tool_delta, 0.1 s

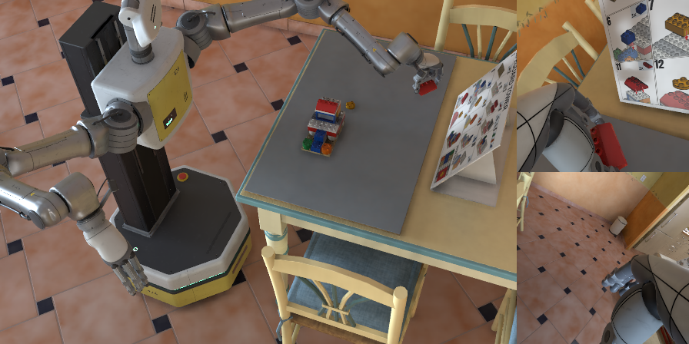R -406 1323 793, 0 100 0, 64 0 -77, 104, tips 9 -10 133, 25 112 135, 7 113 135, -11 113 131. L 445 1530 1563, 0 100 0, -87 0 -50, 37, tips 13 -14 134, 18 -87 135, 7 -48 68, -11 -46 61. Base. Camera 1608, -6 78 63, 100 7 0

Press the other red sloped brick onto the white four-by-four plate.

R500500500 L500501500500500502485t504465492i502534492m500500499r500500500 B500500500
